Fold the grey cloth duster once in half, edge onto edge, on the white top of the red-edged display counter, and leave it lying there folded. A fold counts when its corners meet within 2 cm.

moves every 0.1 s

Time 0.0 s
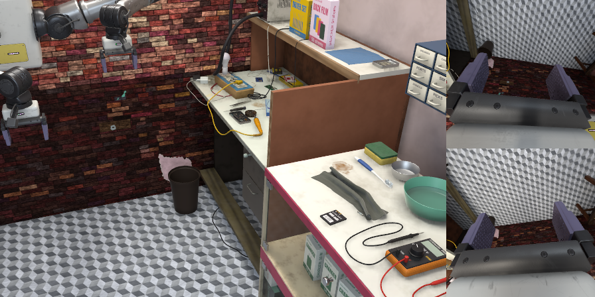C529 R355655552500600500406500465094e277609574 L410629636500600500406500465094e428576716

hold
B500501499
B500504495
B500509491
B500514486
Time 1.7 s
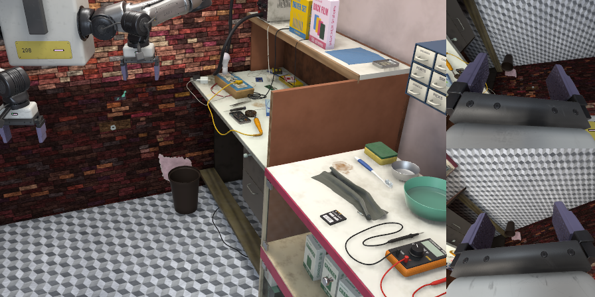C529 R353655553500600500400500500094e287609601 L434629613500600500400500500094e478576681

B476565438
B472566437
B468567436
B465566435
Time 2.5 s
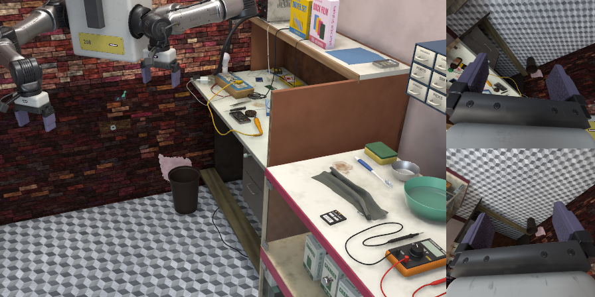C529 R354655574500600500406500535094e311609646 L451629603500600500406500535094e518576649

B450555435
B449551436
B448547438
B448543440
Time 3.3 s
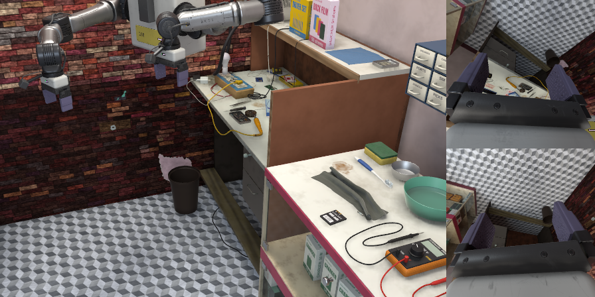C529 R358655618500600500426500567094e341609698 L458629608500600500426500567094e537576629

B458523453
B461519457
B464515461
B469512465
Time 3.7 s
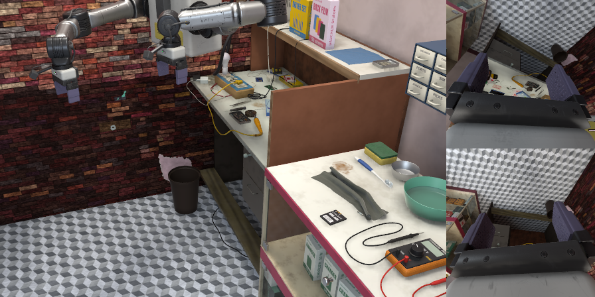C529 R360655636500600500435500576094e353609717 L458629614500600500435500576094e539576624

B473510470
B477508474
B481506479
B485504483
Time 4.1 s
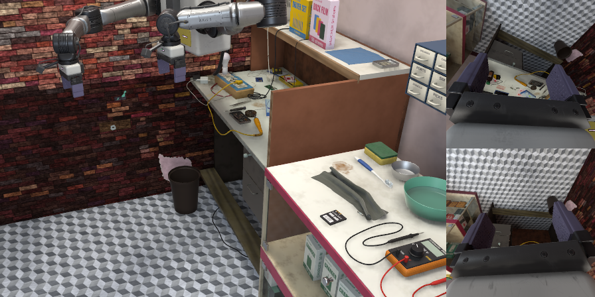C529 R362656648500600500441500581094e361609730 L458629618500600500441500581094e539576622

B489503488
B494502493
hold
hold
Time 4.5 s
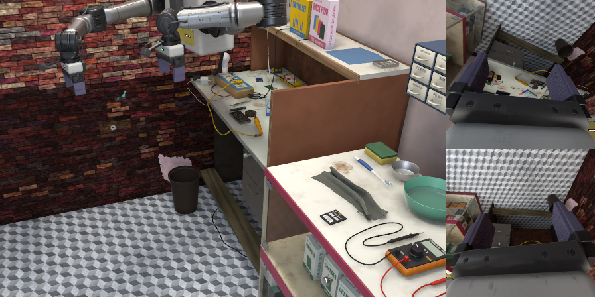C529 R362656652500600500443500582094e364609733 L457629619500600500443500582094e539576622

hold
hold
hold
hold
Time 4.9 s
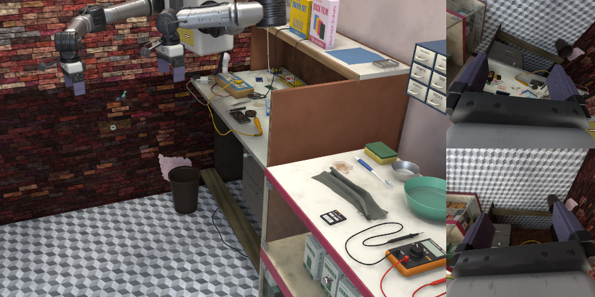C529 R362655651500600500443500582094e364609733 L457629619500600500443500582094e539576622

L500500498500498500500
L502501493501495500500
L504503487502491500500e503501501
L505504481502487500500e504499502
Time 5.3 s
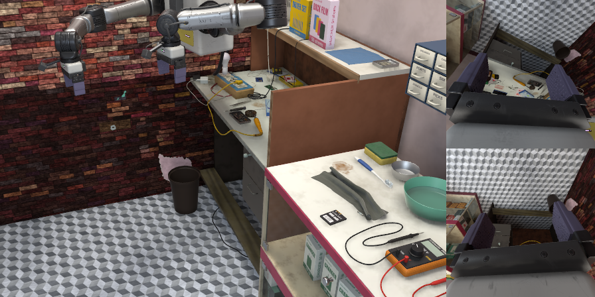C529 R362655652500600500443500582094e364609733 L458630617500600501437499578094e539576622

L508505475502483500500e505499503
L512507469503479500500e507502503
L516508463503476500500e508503503
L521510459503472500500e509503504
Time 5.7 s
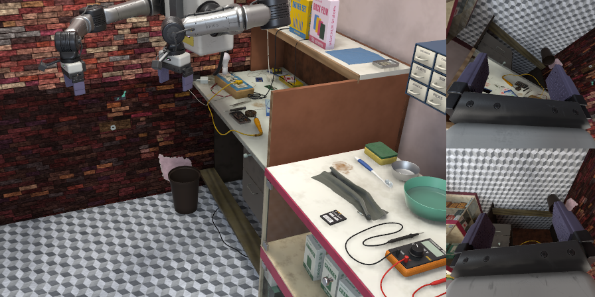C529 R362655652500600500443500582094e364609733 L463633604499600505418496557094e542577623

L527513455503469500500e510502505
L533515453503467500500
L539516452503465499500
L546518452502463499500e511506505
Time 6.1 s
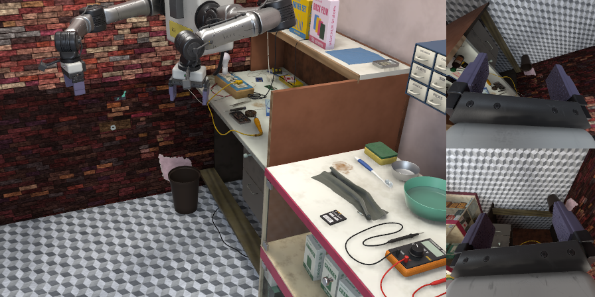C529 R362655652500600500443500582094e364609733 L476639585495599509401494512094e546579625

L553519453501463498500e512508505
L558520456501463498500e512509505
L562519460501463498500e511508505
L566519464500464497500e510506505
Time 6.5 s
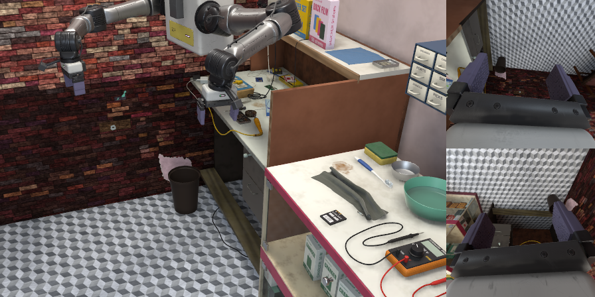C529 R362655652500600500443500582094e364609733 L497646568492599509406496465094e551582627

L568518469499465496500e509505505
L567517475499467496500e509507505
L564514480499470496500e508508504
L559512485498473496500e507507503
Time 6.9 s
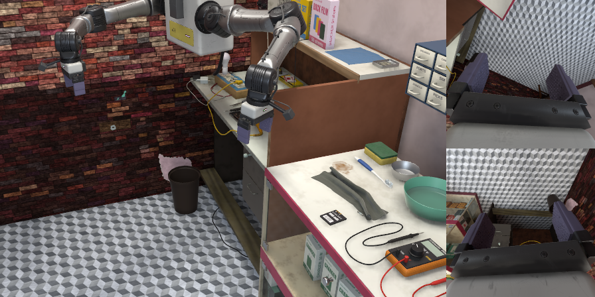C529 R362655652500600500443500582094e364609733 L528654556494600505438500422094e554585629

L554511489498476496500e506506503
L548509493498480496500e506506503
L540506495498483496500e504504501
L530504497498487497500e503502501
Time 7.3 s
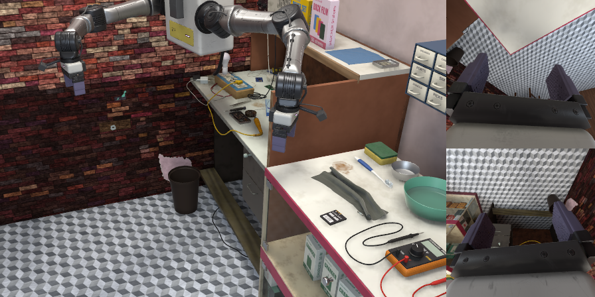C529 R362655652500600500443500582094e364609733 L547657553497600501462500407094e556588630

L521503498499491498500e502503501
L513502499500495499500
L505501500500498499500
hold
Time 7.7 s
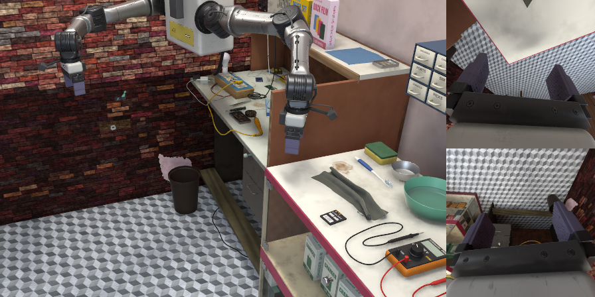C529 R362655652500600500443500582094e364609733 L555658552500600500474500404094e557589630

hold
hold
L507505499500493500492
L513511499500486500484
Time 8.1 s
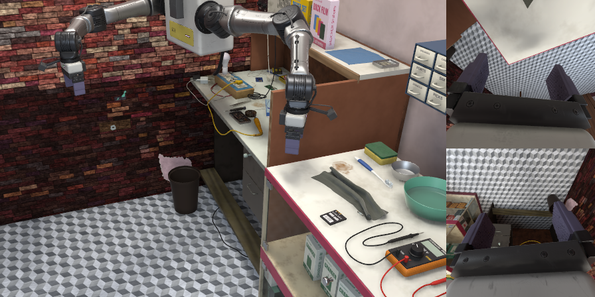C529 R362655652500600500443500582094e364609733 L555659552500600500474500403094e557589630

L516514499500483500500
L517514499500482500476
L517513498500482500500
L516513498499482500480
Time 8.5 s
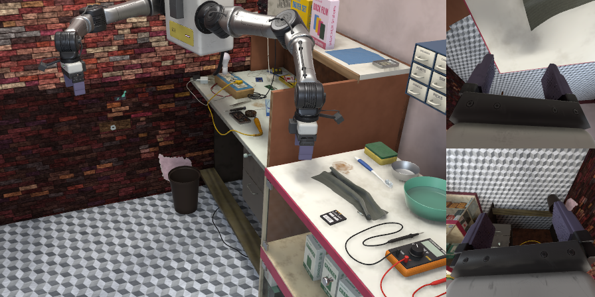C529 R362655652500600500443500582094e364609733 L563665552500600500503500400073e556592629

L516514499499483500500
L517514499500483500490
L516514499500482500500
L516513498500482499492
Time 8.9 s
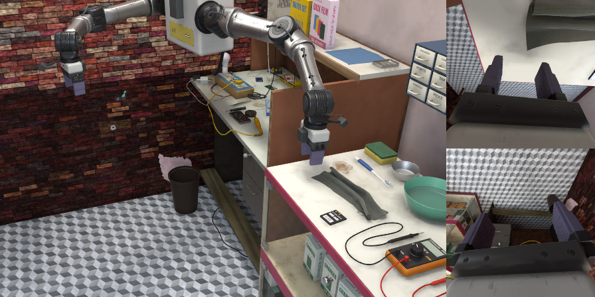C529 R362655652500600500443500582094e364609733 L569670551499600500525500403054e554597627

L516513498500483499500
L515513499500484500500
L510509500500490500500
L504503500500496500500
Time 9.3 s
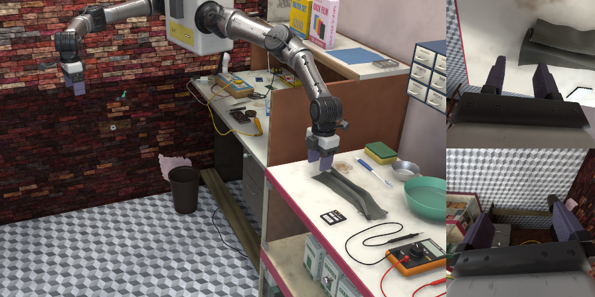C529 R362655652500600500443500582094e364609733 L575676551500600500548500412046e551603624

hold
hold
hold
L505508503500500500505
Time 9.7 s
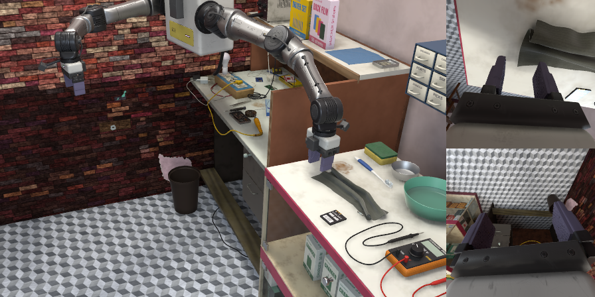C529 R362655652500600500443500582094e364609733 L575676551500600500549500413046e551603624

L509516506500500500508
L512519509
L514515509
L516510509
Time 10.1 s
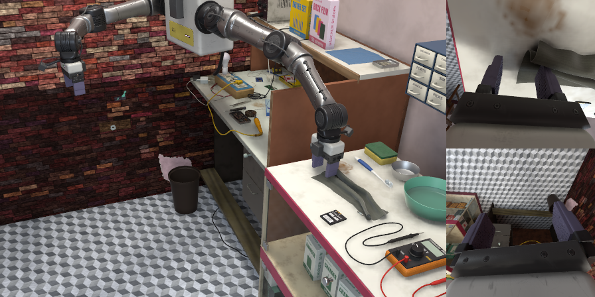C529 R362655652500600500443500582094e364609733 L580682554500600500549500413054e550606624

L516505508
L512505506
L506507503
L502506502500501499500
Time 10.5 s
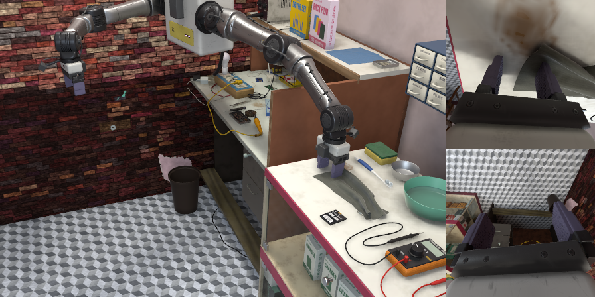C529 R362655651500600500443500582094e364609733 L585685556500600500549500413054e550608624

hold
L499503501
hold
hold
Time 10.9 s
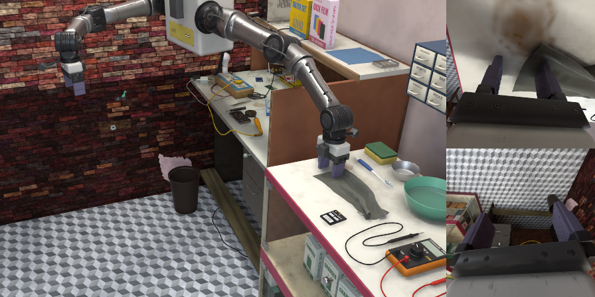C529 R362655651500600500443500582094e364609733 L585685556501600499548499412054e550608624

L498503501501500501487
hold
hold
hold
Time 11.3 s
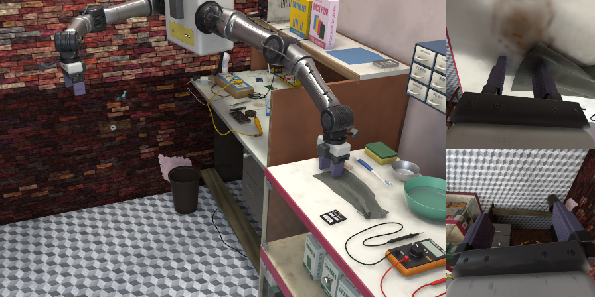C529 R362655651500600500443500582094e364609733 L586685556501600499548499412044e550608624

hold
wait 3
L497503502500500501460
hold
hold
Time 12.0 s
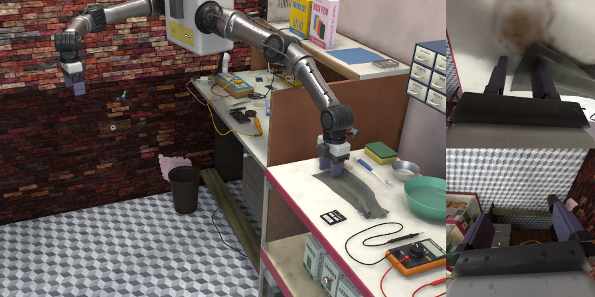C529 R362655651500600500443500582094e364609733 L586685556500600499548499412040e550608624

L498503502
hold
L498503502501500500500
hold
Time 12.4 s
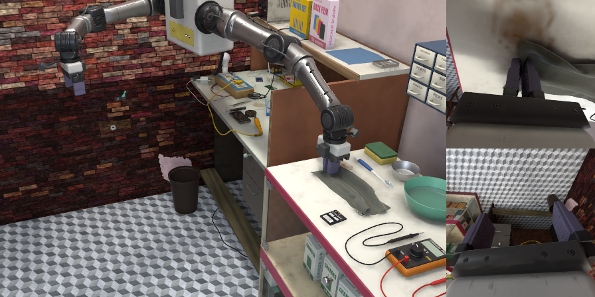C529 R362655651500600500443500582094e364609733 L586685556501600499548499412006e550608624

hold
hold
hold
L497497503
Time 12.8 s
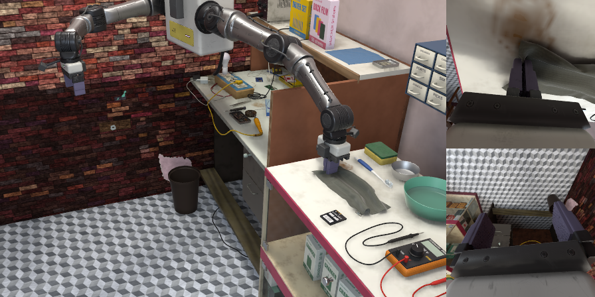C529 R362655651500600500443500582094e364609733 L586685556501600499548499412003e550608624

L495487505501500501500
L496476506
L497471506
L497471507
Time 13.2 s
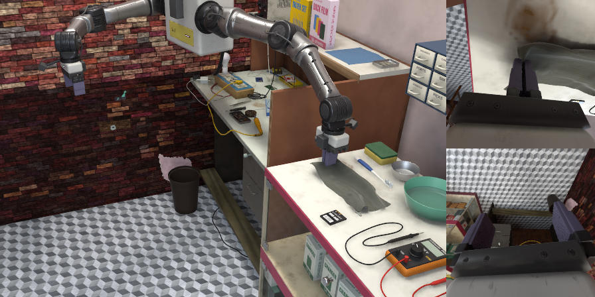C529 R362655651500600500443500582094e364609733 L584677559500600500548500412003e555597627

L495473509
L494474511
L493475512
L492475513
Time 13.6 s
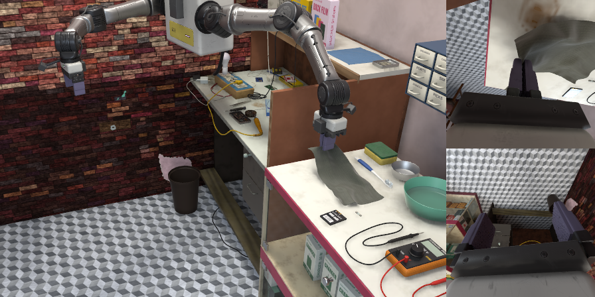C529 R362655652500600500443500582094e364609733 L582666563500600500548500412003e559584633

L492476515
L492477515
L492477515
L494482511
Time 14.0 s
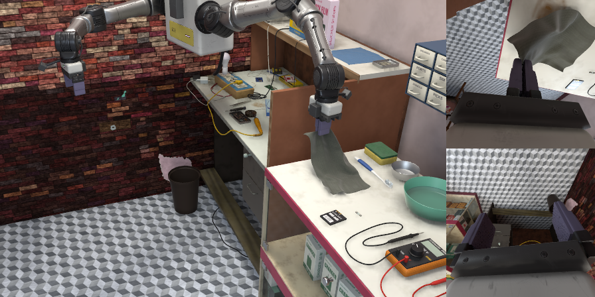C529 R362655652500600500443500582094e364609733 L578657568500600500548500412003e560571639

L497491506
hold
hold
hold
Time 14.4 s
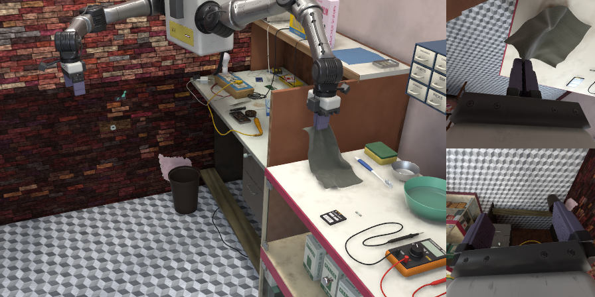C529 R362655652500600500443500582094e364609733 L577653571500600500548500412003e561569641

hold
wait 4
L503508489497504499500
L505516478495507498500
L506520474494508497500
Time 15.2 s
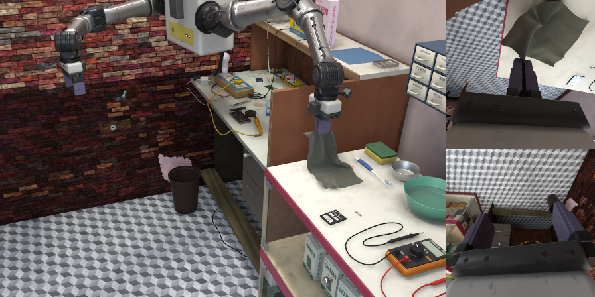C529 R362655652500600500443500582094e364609733 L578656568501600498545498411003e560573638

L508521473492507496500
L510522472489504495500
L511523472487502494500
L510522474487501495500
